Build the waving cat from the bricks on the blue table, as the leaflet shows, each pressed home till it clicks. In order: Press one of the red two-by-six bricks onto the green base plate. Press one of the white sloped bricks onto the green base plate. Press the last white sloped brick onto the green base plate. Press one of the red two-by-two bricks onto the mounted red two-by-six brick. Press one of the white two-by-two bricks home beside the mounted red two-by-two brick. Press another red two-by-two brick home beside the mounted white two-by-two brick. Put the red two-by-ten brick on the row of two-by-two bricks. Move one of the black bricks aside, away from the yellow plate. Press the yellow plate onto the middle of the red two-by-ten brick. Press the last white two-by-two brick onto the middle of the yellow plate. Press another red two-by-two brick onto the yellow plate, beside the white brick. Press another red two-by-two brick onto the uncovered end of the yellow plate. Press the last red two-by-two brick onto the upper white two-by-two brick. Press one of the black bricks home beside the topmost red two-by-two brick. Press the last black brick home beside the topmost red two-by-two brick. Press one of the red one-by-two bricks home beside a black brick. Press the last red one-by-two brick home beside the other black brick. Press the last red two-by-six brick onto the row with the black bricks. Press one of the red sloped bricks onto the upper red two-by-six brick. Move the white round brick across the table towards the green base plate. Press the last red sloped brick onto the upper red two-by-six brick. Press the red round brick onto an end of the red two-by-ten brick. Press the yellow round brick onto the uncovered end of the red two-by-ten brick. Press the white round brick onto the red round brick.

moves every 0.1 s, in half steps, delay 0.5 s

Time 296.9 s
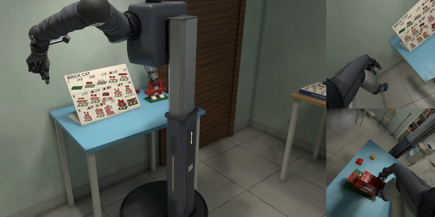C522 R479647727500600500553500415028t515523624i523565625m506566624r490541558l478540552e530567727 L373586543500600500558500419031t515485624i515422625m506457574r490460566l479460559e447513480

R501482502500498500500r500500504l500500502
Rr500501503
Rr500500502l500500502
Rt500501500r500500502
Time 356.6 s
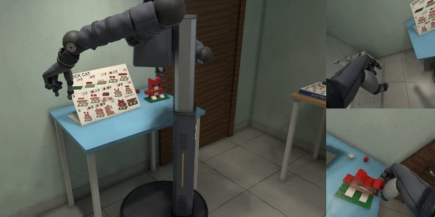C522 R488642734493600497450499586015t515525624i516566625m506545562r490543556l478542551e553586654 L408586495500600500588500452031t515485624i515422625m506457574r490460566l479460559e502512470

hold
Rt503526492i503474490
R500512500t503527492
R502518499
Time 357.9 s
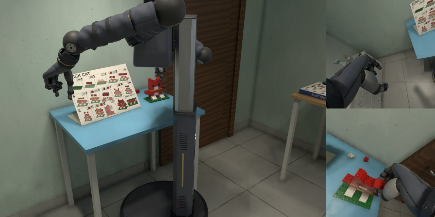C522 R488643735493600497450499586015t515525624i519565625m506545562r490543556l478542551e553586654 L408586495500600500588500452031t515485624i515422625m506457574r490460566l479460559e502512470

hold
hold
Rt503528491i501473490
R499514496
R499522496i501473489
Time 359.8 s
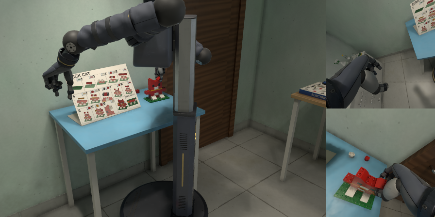C522 R488646734493600496450500586015t514524624i518564625m506545562r490543556l478542551e552587653 L408586495500600500588500452031t515485624i515422625m506457574r490460566l479460559e502513470

R502502499t500497500i501502500
Rt500497500i500503500
R500494500t501493500i500508500m500499503r500499502l500499501
R499472498t501493500i498512500m500499507r500497503l501498505
R499454498t501495500i498509500m500499509r500499505l500499503
R498466501i498505500m500499507r500499503l501499506
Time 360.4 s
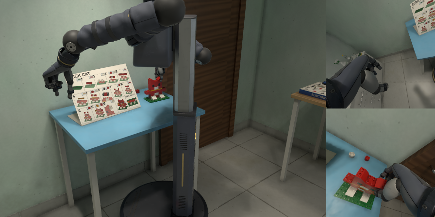C522 R488646734493600496450500586019t514522624i518566625m506545562r490543556l478542551e552587653 L408585495500600500588500452031t515485624i515422625m506457574r490460566l479460559e502513470

Rm500500505r500501505l501499504
R500500500i499500500r500499505
Ri499500500l500500502
Rm500500501r500500501l500500501
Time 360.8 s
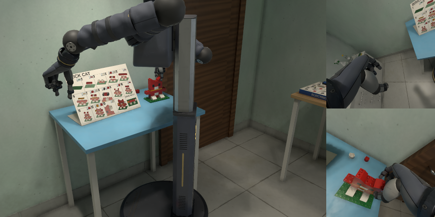C522 R488642734493600496450500586029t514515624i517576625m506544567r490541558l478540554e553586653 L408585495500600500588500452031t515485624i515422625m506457574r490460566l479460559e502513470

Rt500498501i500504501m499500505
Rt500490501i503512501m499502521
Rt500481500i505521500m498523542r500500501
Rt501478499i506521499m500555545
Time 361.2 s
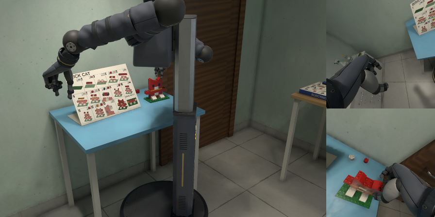C522 R488639734493600496450500586032t515514624i515579625m506543573r490541564l479539558e554584654 L408585495500600500588500452031t515485624i515422625m506457574r490460566l479460559e502513470

Rt501483498i506512499m501554529
Ri504507498m502538509
Rm501518500
hold
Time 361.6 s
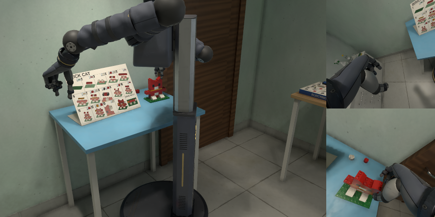C522 R488639734493600496450500586042t514508625i517587626m506543587r490541565l479539559e554584654 L408585495500600500588500452031t515485624i515422625m506457574r490460566l479460559e502513470

R498496501501500502500t500503501i501497500m500496499
R486476502t500511502i501490500m500489500
R471460506499498502500t500511501m500489500
R446472524497496503500t500513500m500488500
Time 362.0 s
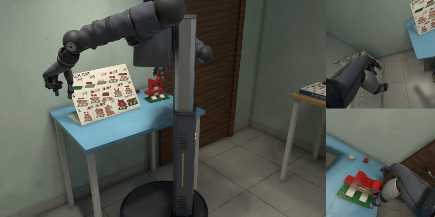C522 R488639734493600496450500586096t515488623i523603625m506600626r490541565l479539559e554584654 L408585495500600500588500452031t515485624i515422625m506457574r490460566l479460559e502513470

R428498539497498505500t499509500i500493499m500488500
R423524549497498505500t499511500i500490500m500488500
R425540551497496505500t500511500i500489500m500495500
R430550547i500496500m500495500
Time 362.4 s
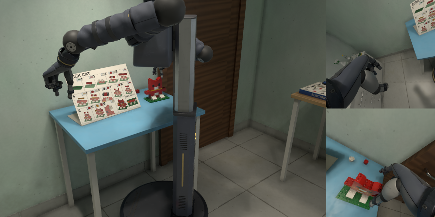C522 R486636734492600496450500586086t515495625i524594627m506597625r490541565l479539559e554584654 L408585495500600500588500452031t515485624i515422625m506457574r490460566l479460559e502513470

R436556545497498505500t500502500i500496500
R440562544497498505500t500498500i500499500m500499500
R443568541497496505500t500505499i499495499m500497499
R448572538499496504500t500502500i500499500m500499500
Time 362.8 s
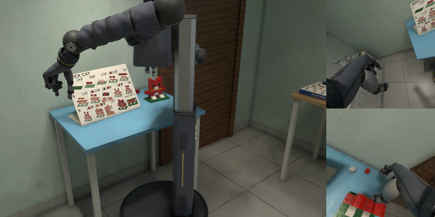C522 R471637743489599493448500585061t515508625i524584626m506583625r490541565l479539559e548590668 L408585495500600500588500452031t515485624i515422625m506457574r490460566l479460559e502513470

R455572532499498504500t500506500i500497500m500496500
R468564520t500499500i500501500m500500501
R482548511501500502500t500499500m500501500
R493526504
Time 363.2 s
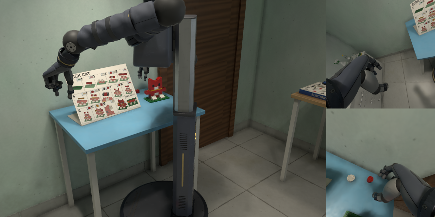C522 R457650753486599490446501584053t515512625i524580626m506580625r490541565l479539559e536598680 L408585495500600500588500452031t515485624i515422625m506457574r490460566l479460559e502513470

hold
Rm500504500
Rm501504500
R497502503t500504500i500496500m500497500
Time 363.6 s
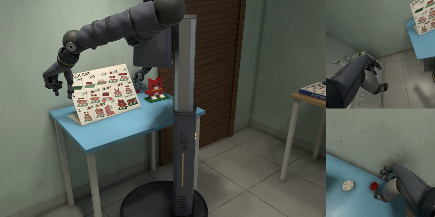C522 R448664758484598489444500583046t515516624i524578625m506577626r490541565l479539559e524602686 L408585495500600500588500452031t515485624i515422625m506457574r490460566l479460559e502513470

R494512502498498499500t500505500i500495500m500495500
R494524502498496499500t500505500m500495500
R496528501t500505500i500496500m500495500
R500528500t500504500i500496500m500495500
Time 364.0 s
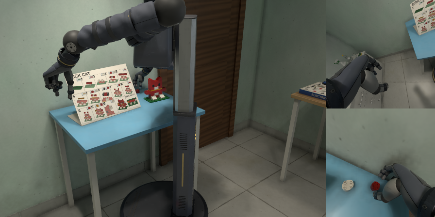C522 R448666758483598490445499583048t515515624i523579625m506576625r490541565l479539559e523603686 L408585495500600500588500452031t515485624i515422625m506457574r490460566l479460559e502513470

R500522500t500504500i500496500m500495500
R500514500t500504500i500496500m500495500
Rt500501500i500496500m500495500
Rt500499500i500496500m500501500
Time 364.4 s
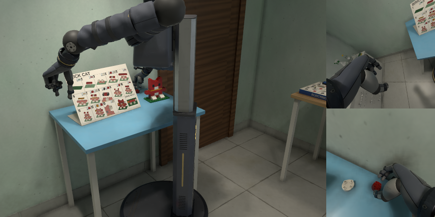C522 R447670759483598489443500582038t515520624i523574625m506570625r490541565l479539559e522604687 L408585495500600500588500452031t515485624i515422625m506457574r490460566l479460559e502513470

Ri500496500m500501500
R502498499i500496500
R504470499t500501500i500496500
R508440500i500495500
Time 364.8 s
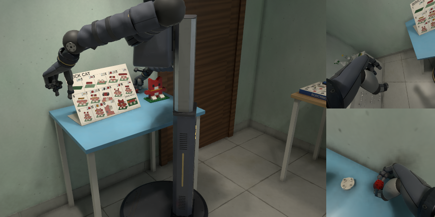C522 R447674759484598489443500582029t515523625i523569625m506566625r490541565l479539559e520604687 L408585495500600500588500452031t515485624i515422625m506457574r490460566l479460559e502513470

R533424499t500505499i500500499m500498499
R562424497t500509498i500499499m500496498r500500498l500500498
R582434497m500497499r500500497
R593448496i499496499m500497499l501500497
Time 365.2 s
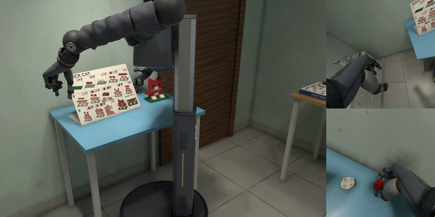C522 R447673759484598489443500582029t515521625i524564625m506566626r490541565l479539559e520604687 L408585495500600500588500452031t515485624i515422625m506457574r490460566l479460559e502513470

R600462492498502501500t501508499m500496499r500500497e565462467
R602472487t501509499i499495499r500500497l501501498
R601482475t501510498m500495498l500500498
R598490466t501509499r500500497l500500498e538484429
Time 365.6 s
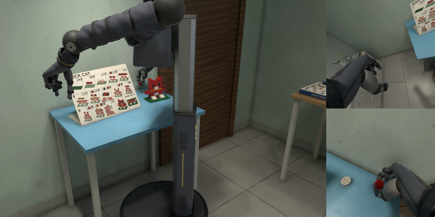C522 R457657758484598489443500582027t515523624i524564625m506565625r490541564l478539558e530599686 L408585495500600500588500452031t515485624i515422625m506457574r490460566l479460559e502513470

R592500451t501507499m500496499l500500498e526496416
R577510441500502500500t501508499r500501497l500501498e526488418
R547518445l500501498
R518524455
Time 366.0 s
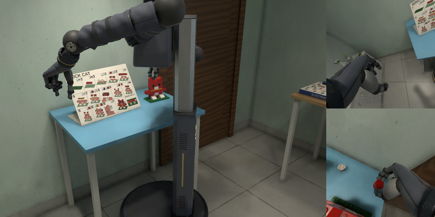C522 R478649756483598489444500583026t515524624i524564625m506565625r490541561l479540555e545590679 L408585495500600500588500452031t515485624i515422625m506457574r490460566l479460559e502513470

R503518474r499501499l500501499
hold
hold
hold
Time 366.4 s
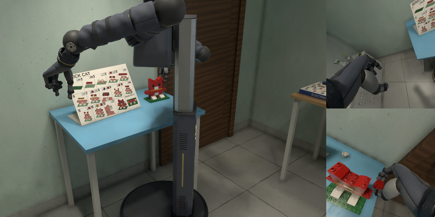C522 R497650745483598489445500584026t515524625i524564625m506565625r490541558l479540553e552587663 L408585495500600500588500452031t515485624i515422625m506457574r490460566l479460559e502513470

R501504502t501511497m500495498
R499510502t501519494i499491497m499491496r500500501l501500501
R498514501t502526492i498487496m499488495r500501500l501500500
R498514501t502526492
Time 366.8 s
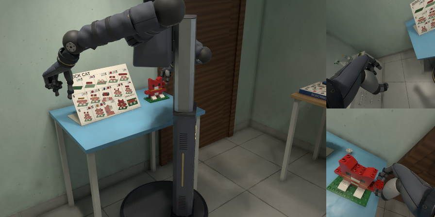C522 R498652740483598489445500583026t515524625i524564625m506565625r490542557l478541552e553586657 L408585495500600500588500452031t515485624i515422625m506457574r490460566l479460559e502513470

R500512500t502526492i498486496m500487495r500501499l500500499
R500506500
R500502500i498486495
hold
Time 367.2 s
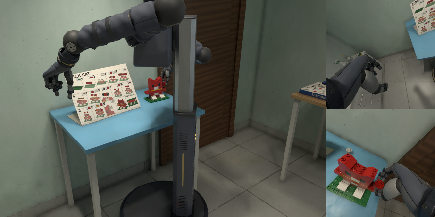C522 R497654741483598489445500584025t515525624i524564625m506565625r490542557l478542552e552587657 L408585495500600500588500452031t515485624i515422625m506457574r490460566l479460559e502513470

hold
R493500496500502500500
R485500492
R487500491500502500500
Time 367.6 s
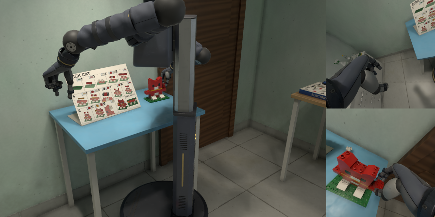C522 R497656741483598489445500583024t515525624i524563625m506564625r490543556l478542551e552588657 L408585495500600500588500452031t515485624i515422625m506457574r490460566l479460559e502513470

R492500494500504500500
R497502497t503527491
R499504498
R500506500
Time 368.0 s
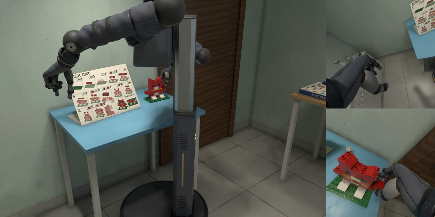C522 R496656740483598489446500584024t515525624i524563625m506564625r490543556l478542551e552588657 L408585495500600500588500452031t515485624i515422625m506457574r490460566l479460559e502513470

R500506500
R498504501
Rt503529490i497486495m499487495
R501502502t504532488i497484494m499485494
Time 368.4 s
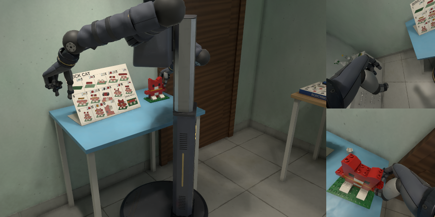C522 R495656739483598489447500585024t515525624i524563625m506564625r490543556l478542551e551589655 L408585495500600500588500452031t515485624i515422625m506457574r490460566l479460559e502513470

R502502501t504536486i497482493m499483493
R502502499t505537485i497481493m500483492
R499504498
R499510498
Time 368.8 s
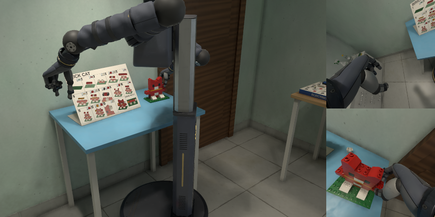C522 R495657739483598489447500585024t515525624i524563625m506564625r490543556l478542551e550590655 L408585495500600500588500452031t515485624i515422625m506457574r490460566l479460559e502513470

R500518500
R498526499
R498528499
R499528498
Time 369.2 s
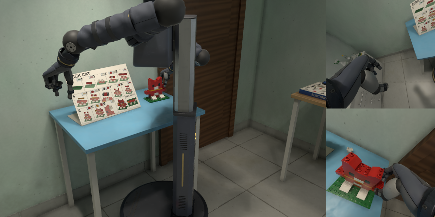C522 R495657739483598489447500585023t515525624i523563625m505564625r490543556l478542551e550589655 L408585495500600500588500452031t515485624i515422625m506457574r490460566l479460559e502513470

hold
R500522500
R500516500
R500512500
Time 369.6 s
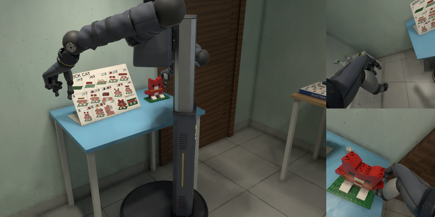C522 R495658739483598490447499585023t515525624i523562625m506563624r490543556l478542551e550590656 L408586494500600500588500452031t515485624i515422625m506457574r490460566l479460559e502513470

R500510500
hold
R500510500
hold
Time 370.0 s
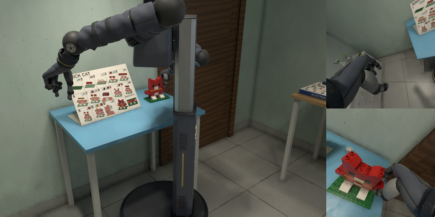C522 R495658739483598490447499585023t515525624i523562625m506563624r490543556l478542551e550590656 L408586495500600500588500452031t515485624i515422625m506457574r490460566l479460559e502513470

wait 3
R499516498
R499524498
R498528499
R498534499
hold
hold
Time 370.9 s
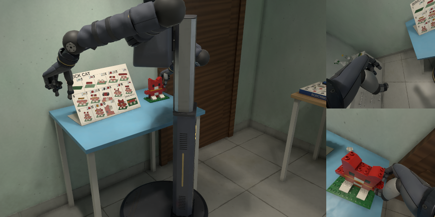C522 R495658739483598490447500585023t515525624i523562625m506563624r490543556l478542551e550590656 L408586495500600500588500452031t515485624i515422625m506457574r490460566l479460559e502513470

R499526498t504538485i498483494
R501520498
R501516498
R501514498
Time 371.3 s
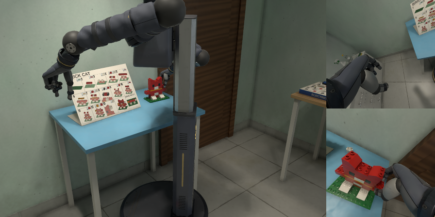C522 R495658739482598491447499585023t515524624i523562625m506563624r490543556l478542551e550590656 L408586494500600500588500452031t515485624i515422625m506457574r490460566l479460559e502513470

hold
hold
R499510498t501521494i499491497m500492497
R499504498t500499500i500499500m500499500
